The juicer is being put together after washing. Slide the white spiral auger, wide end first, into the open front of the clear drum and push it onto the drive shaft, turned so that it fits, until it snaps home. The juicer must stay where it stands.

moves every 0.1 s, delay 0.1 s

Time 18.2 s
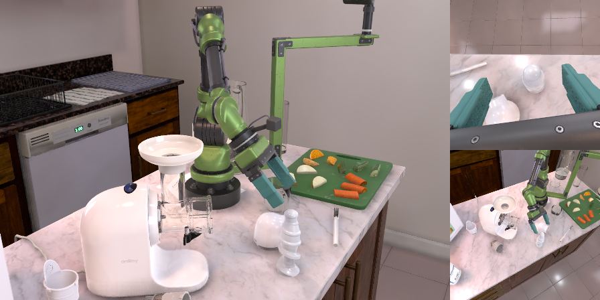C521 R534609474560577477464500407094e491523552

hold
hold
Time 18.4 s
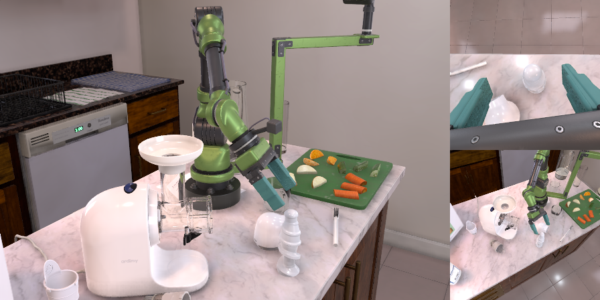C521 R534609474560577477464500407094e491523552

R502503498500500500460
R506508495500500500460
R510515492500500500460
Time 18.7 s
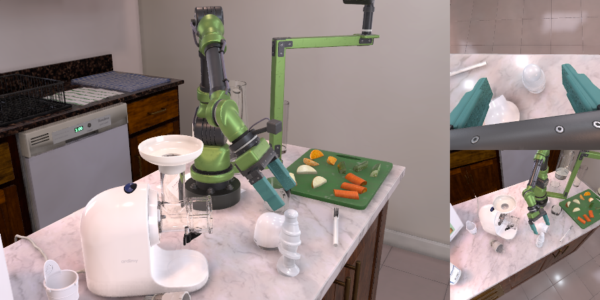C521 R535610474560577477464500407094e491523550

R512519490
R511519490500500500463
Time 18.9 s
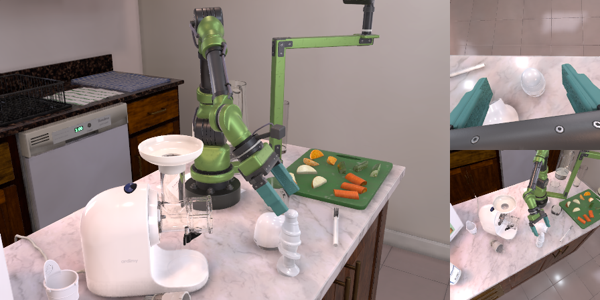C521 R537614472560577477464500407083e490524545

R510516492
R508512495
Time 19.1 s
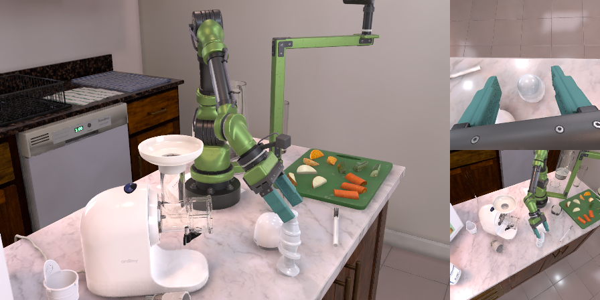C521 R539618470560577477464500407054e490525541

R505509498
R503505499
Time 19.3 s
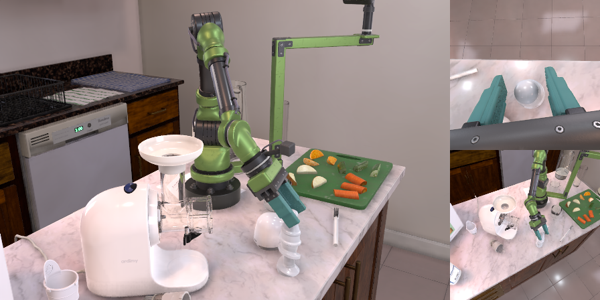C521 R541620469560577477464500407053e490526539

hold
hold
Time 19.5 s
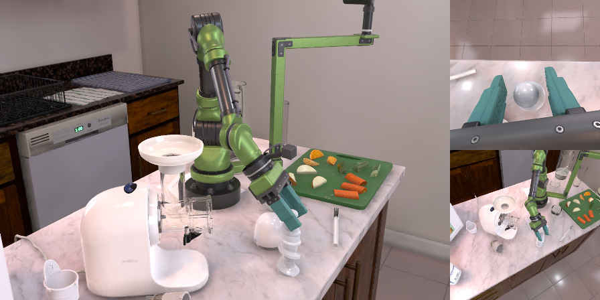C521 R541621469560577477464500407053e490526538

R500500500500500500460
R500500500500500500460
R500500500500500500460
hold
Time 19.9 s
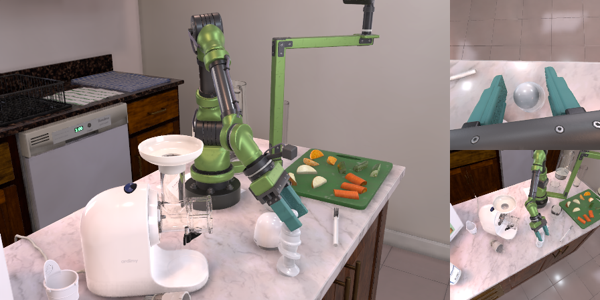C521 R542621469560577477464500407052e490526538

R500500500500500500460
R500500500500500500469
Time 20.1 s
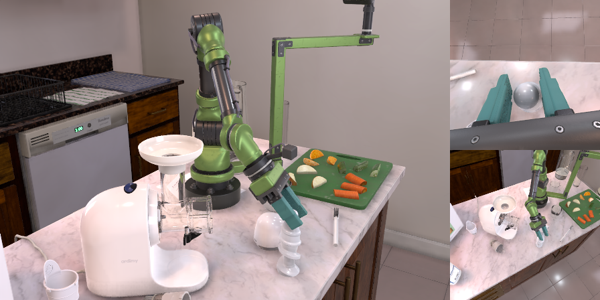C521 R542621469560577477464500407031e490526538

hold
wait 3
R500493500
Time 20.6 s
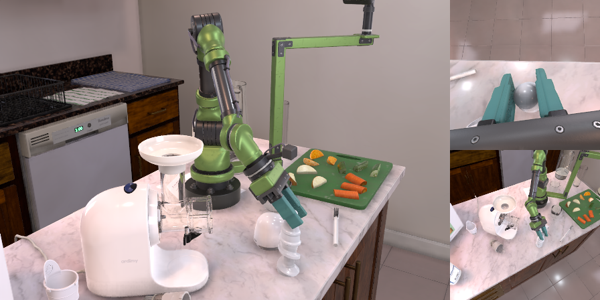C521 R542621469560577477464500407030e490526538

R500485500
R499477500501499504500
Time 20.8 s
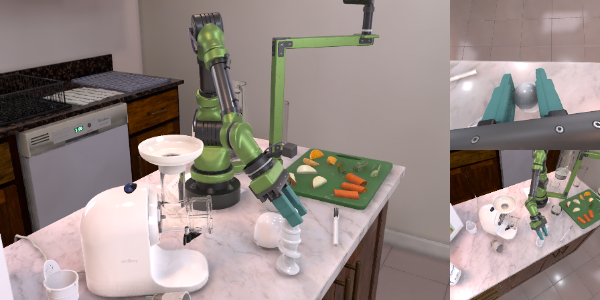C521 R541618469560577477464500407030e491526540

R499474501502497508500
R499480502503496512500
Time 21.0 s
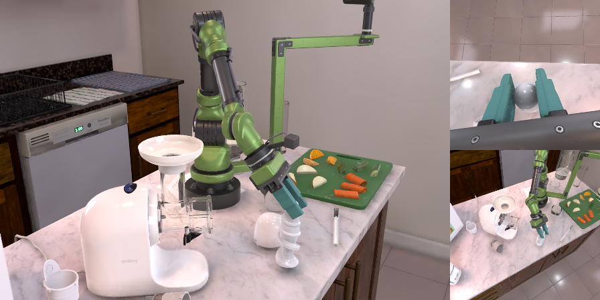C521 R541613469556580479466499406030e492524544

R499489502503495516500
R498494502503494517500
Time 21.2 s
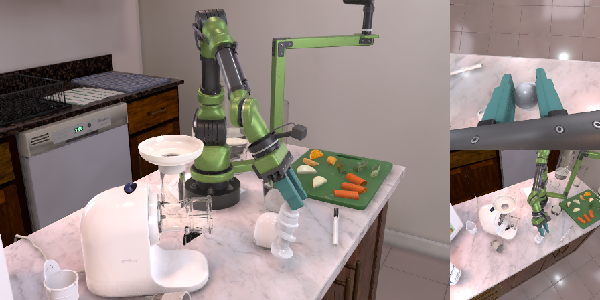C521 R541610469547587483469498405030e493524545

R498495502504494518500
R497496502504495518500
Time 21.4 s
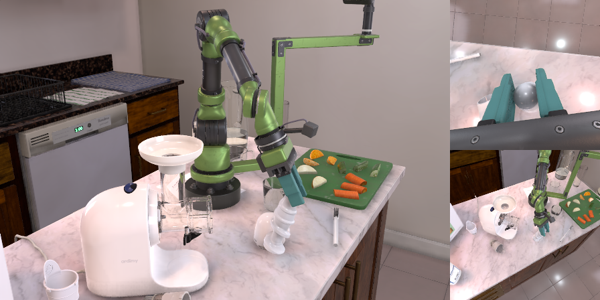C521 R541609470536593488474497403030e495525544

R497497502504495518500
R497497502504494518500
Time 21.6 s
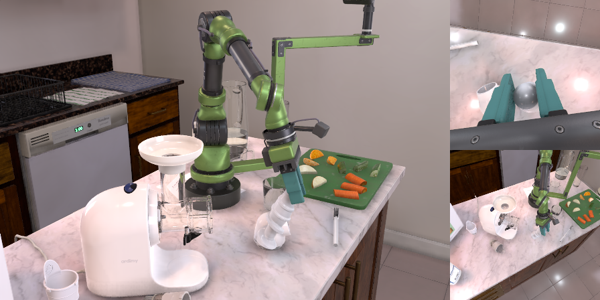C521 R540608470523597491478497403030e496525542

R497497502504494518500
R497497502503494518500
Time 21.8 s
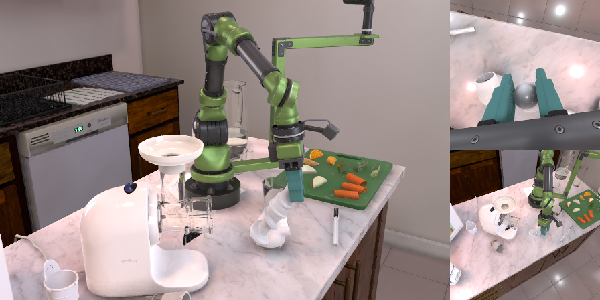C521 R539608471510599495483497402030e499526539

R497497502504494518500
R497497502504494518500
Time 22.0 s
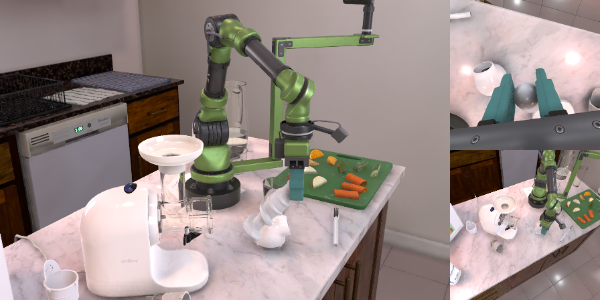C521 R539607471497600498487498401030e501528536

R498497502504494517500
R498497501504494517500e513509485
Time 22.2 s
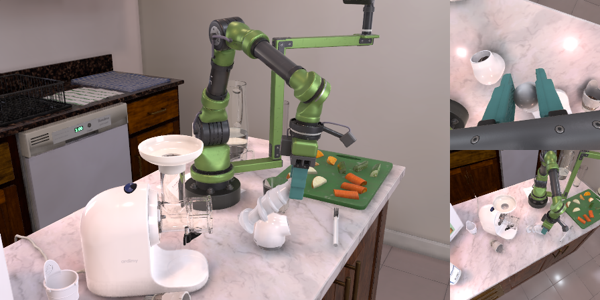C521 R538606472484599501492499400030e505530533

R497496501504495518500e514510485
R497495502504495518500
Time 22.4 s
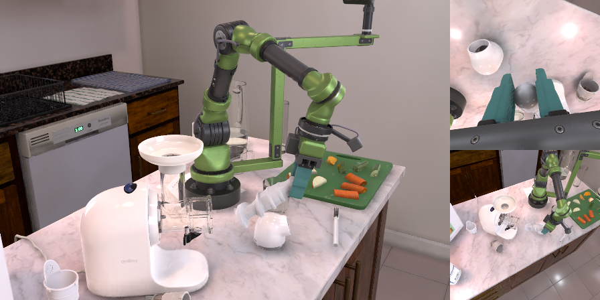C521 R538605472471596503496501400030e508532530

R497495502504494518500
R498495501504494518500
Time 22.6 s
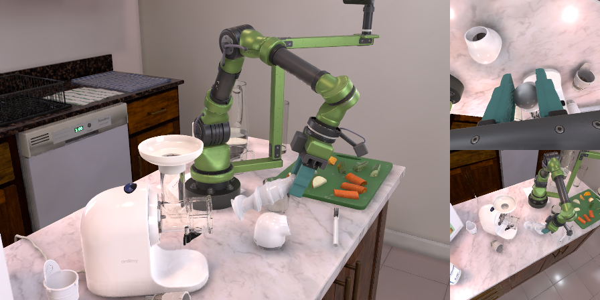C521 R537604472458591504500504400030e512534528

R498495501504494518500
R498495501504494518500
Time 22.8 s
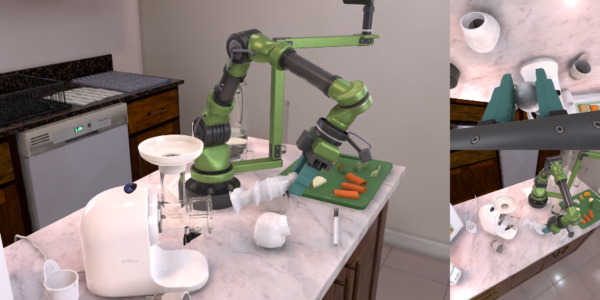C521 R537603473446584504504507400030e516537526

R498494501503495518500
R498494500503495516500
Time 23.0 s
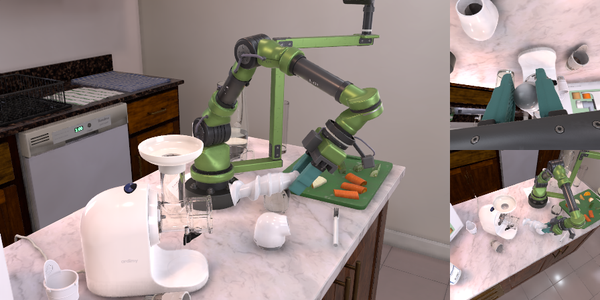C521 R536602473435576504506510401030e521539525

R499495500503496514500
R499496500503497511500
